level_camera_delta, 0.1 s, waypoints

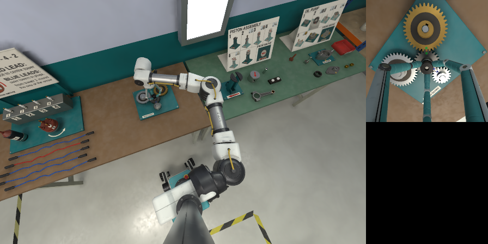R -211 884 538, 0 100 0, 54 0 -84, 26, tips 0 -20 198, 17 10 199, -16 10 198. Base. Camera 959, 0 93 36, 100 0 0

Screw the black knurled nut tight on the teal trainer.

R500499500500553500485t500513497i482490494m513491495 B499500500
